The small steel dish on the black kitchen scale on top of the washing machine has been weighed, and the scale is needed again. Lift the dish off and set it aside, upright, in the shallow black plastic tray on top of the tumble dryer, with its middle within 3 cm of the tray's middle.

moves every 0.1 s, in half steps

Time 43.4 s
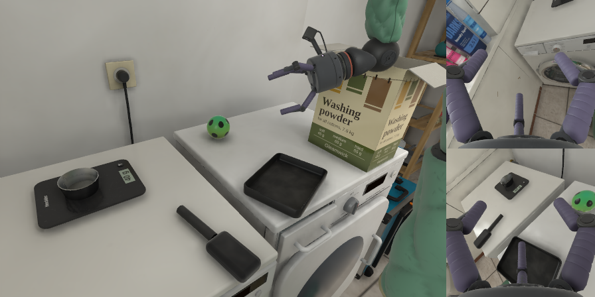C530 R531548402406535496490484598102e573441394 L524541226415528544547505588102e613444200

R502498499 L502498499
hold
R493500498500500500489
R476502495504498499500
R449508490508494498480
R423516485512492497500
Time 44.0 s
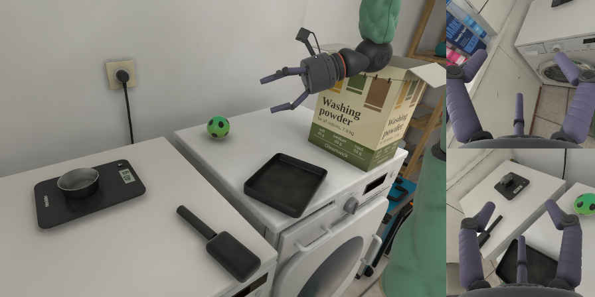C530 R526549401407536496489482598081e571441393 L524541226415529544547505588102e613444200

R399522481515488496489
R383526478519486493500
R374528476524482491487 L504496501
R369530473528480490500
R369532473530480489487
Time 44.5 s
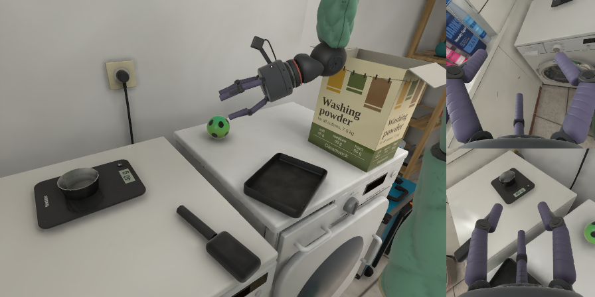C530 R501555396410542491476469592059e559443390 L524541226415529544547505588102e613444200

R369534473530478489500
R369536473532478489487
R370538475532476489500
R370540475532476489488
R372542477532478489500
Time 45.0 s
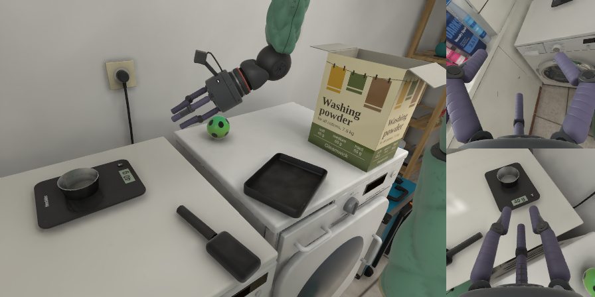C530 R477563392415550487461454579033e546447386 L525541226415529544547505588102e613444200

R372546475532478489491
R374550476530480489500
R379552477527482492500
R384554480523484493500
R396552480519488494500
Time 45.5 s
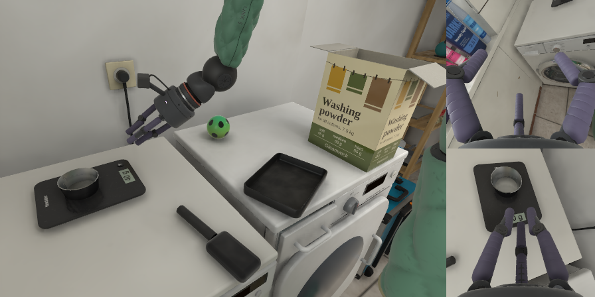C530 R448575386421559486446442561024e532457383 L524541226415529544547505588102e613444200

R410548484513490496500
R430540487510494497500
R450530492
R467520495
hold
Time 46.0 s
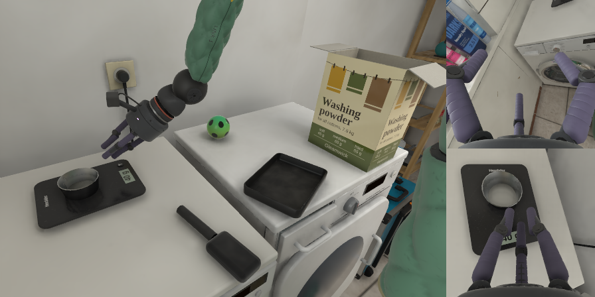C530 R436583384422562486443440556024e523467382 L524541226415529544547505588102e614444200

hold
hold
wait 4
R504492501
hold
hold
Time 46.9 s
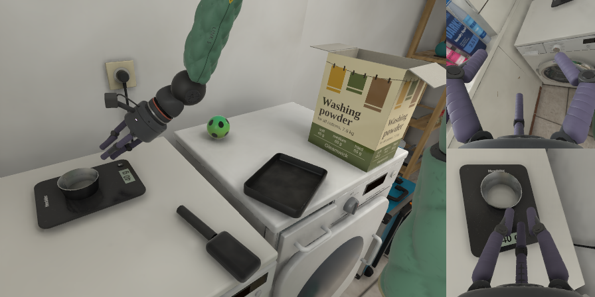C530 R435583384422562487443440556024e522468381 L524541226415529544547505588102e614444200

hold
R504496499
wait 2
R491508498
R478522496
R462534492
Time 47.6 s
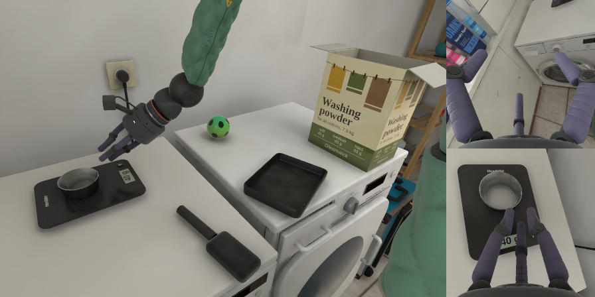C530 R433585384422562486443440556024e521470381 L525541226415529544547505588102e614444200

R454538491
R454536491
R458532491
R465526494
R472520496
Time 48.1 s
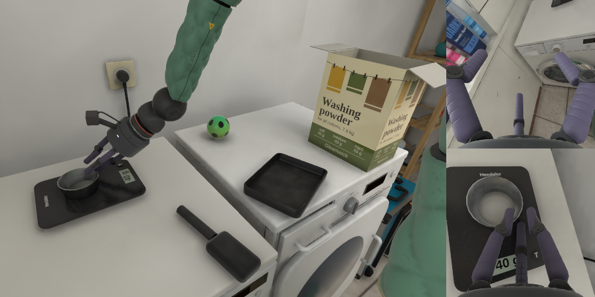C530 R424593382422562486443440556024e516479380 L524541226415529544547505588102e614444200

R480514495
R486510496
hold
R498500499500500500500
hold
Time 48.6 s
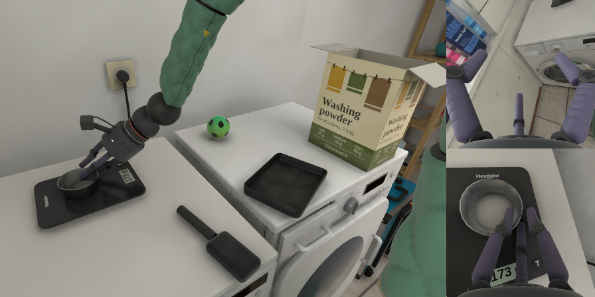C530 R421595382423562486443440556024e514483379 L525541226415529544547505588102e614444200

hold
hold
R502498499500500500476
hold
hold
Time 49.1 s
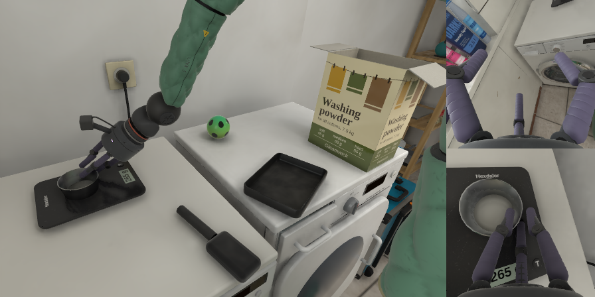C530 R421595382423562486442441556017e514483379 L524541226415529544547505588102e614444200

hold
R502494499
hold
R506488498
R510474499
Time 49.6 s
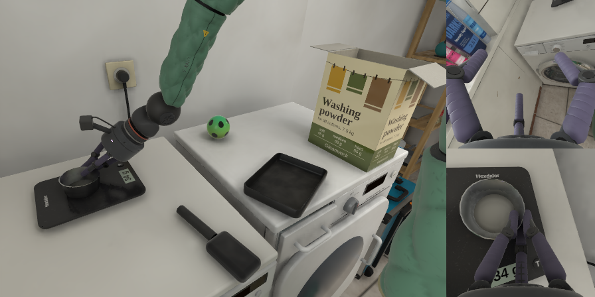C530 R421595382423562486442441556009e514483379 L524541226415529544547505588102e614444200

R527456500
R556442505
R587442506
R615446508
R632456510
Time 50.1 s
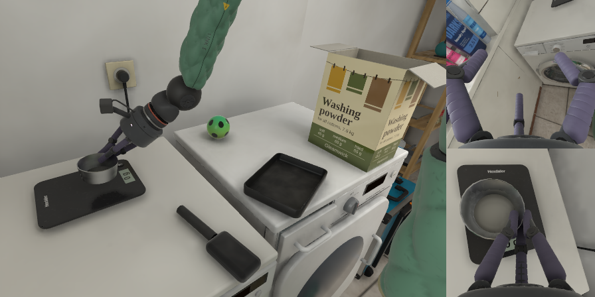C530 R436585383423562487443440556009e521471381 L525541226415529544547505588102e614444200

R642466509e562436520
R646474510e561442522
R649480511500502500500
R649482511500506500500
R649486513500512500500
